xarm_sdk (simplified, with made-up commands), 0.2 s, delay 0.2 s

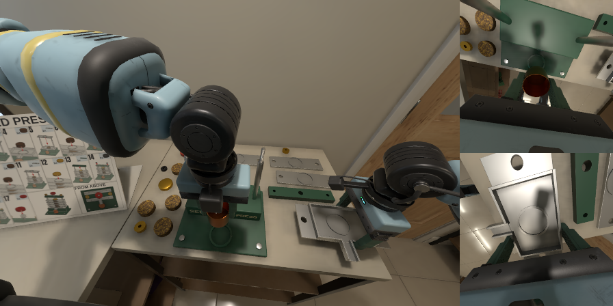R 395 -282 55, 0 -1 -100, 100 -4 0, 90. L 355 45 147, 1 0 -100, -1 -100 0, 47. Base. Head 5 42. Camera 200 7 450, 74 7 -67, 9 -100 0
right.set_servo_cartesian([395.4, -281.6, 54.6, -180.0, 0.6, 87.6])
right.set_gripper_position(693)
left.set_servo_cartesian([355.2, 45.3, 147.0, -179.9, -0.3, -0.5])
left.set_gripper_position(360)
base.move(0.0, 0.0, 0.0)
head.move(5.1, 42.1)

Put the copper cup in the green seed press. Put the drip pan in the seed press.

right.set_servo_cartesian([395.2, -281.5, 55.3, -179.9, 0.5, 87.6])
right.set_gripper_position(541)
left.set_servo_cartesian([354.6, 45.3, 66.9, -180.0, -0.3, -0.5])
left.set_gripper_position(347)
base.move(-0.2, 0.0, 0.0)
